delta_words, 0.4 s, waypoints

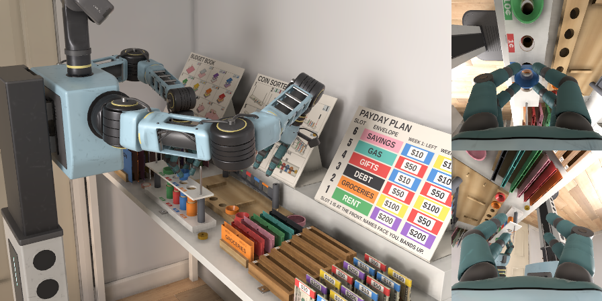R 109 536 1416, -40 90 14, -32 0 -95, 59, tips 19 -38 131, 19 38 131, -19 38 131, -19 -38 131. L -126 644 1632, 0 100 0, 85 0 52, 16, tips 19 16 130, 19 -16 130, -19 -18 130, -19 18 130. Base. Camera 788, 0 34 94, 100 0 0

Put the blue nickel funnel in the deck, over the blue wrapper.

R right 0t500500500i500500500m500500500r500500500 L left 1 down 13 close 15t500491497i500513495m500514495r500485495 B500500500
